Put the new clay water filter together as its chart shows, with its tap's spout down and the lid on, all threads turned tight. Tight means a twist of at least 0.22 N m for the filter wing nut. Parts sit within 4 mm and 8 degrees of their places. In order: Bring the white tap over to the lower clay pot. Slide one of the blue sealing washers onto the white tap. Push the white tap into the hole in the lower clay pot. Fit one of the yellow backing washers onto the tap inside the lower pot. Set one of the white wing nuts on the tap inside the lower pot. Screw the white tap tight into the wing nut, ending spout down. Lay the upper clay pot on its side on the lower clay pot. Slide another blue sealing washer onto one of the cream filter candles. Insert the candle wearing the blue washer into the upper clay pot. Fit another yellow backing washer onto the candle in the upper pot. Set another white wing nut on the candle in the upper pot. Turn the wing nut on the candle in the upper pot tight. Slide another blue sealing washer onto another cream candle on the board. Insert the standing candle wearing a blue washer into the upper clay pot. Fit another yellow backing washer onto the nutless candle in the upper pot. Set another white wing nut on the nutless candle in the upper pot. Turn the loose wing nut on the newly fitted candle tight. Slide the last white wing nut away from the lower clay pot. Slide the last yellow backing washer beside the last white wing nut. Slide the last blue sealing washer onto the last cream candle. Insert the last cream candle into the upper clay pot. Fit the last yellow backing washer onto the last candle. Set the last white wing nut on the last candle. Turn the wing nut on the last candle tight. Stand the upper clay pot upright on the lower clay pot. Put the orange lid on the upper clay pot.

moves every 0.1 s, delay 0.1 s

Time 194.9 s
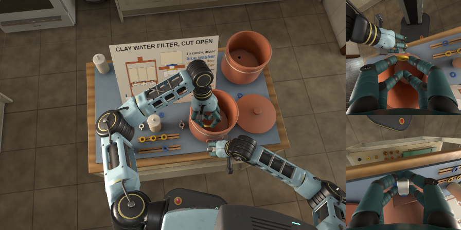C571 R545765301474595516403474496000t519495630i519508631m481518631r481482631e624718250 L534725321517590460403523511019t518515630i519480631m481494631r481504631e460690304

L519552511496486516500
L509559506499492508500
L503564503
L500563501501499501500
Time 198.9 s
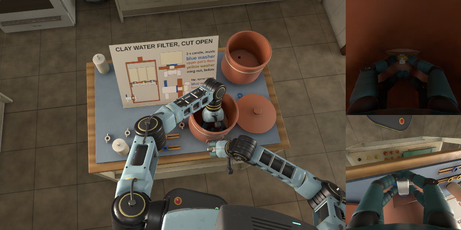C571 R545765301474595516404474495000t519495630i519508631m481518631r481482631e624718250 L543768321505585448401500490019t518515630i519481630m481494631r481504631e483701301

Lt500501500i500501500m500499500r500499500
Lt500502500i500498500m500498500r500502500
Lt500503500i500496500m500496500r500504500
Lt500510500i500489500m500485499r500516499
Lt500511500i500487500m500484500r500518500
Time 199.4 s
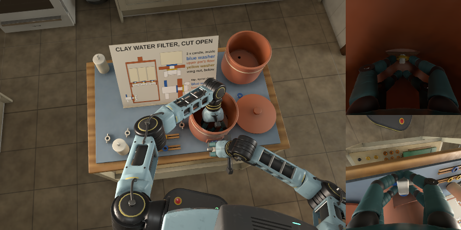C571 R545765301474595516404474495000t519495630i519508631m481518631r481482631e624718250 L543768321505585448401500490025t518519630i519478631m481490631r481508631e483701301

Lt500507501i500487500
Lt500501501i500491500r500508500
Lt500498501i500501501
L500500501502500500500i500504501
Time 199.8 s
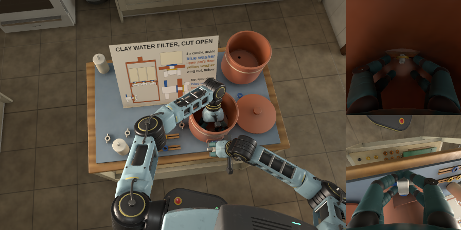C571 R545765301474595516404474495000t519495630i519508631m481518631r481482631e624718250 L542768321505585448401500490044t518527631i519467631m481475631r481524631e483701301

L500499503504500500500t500498500
L499498507506500501500i500505500
L498490509506500501500i500501500m500501500r500499500e496490506
L498477509506500501500i500504500m500500499r500500499
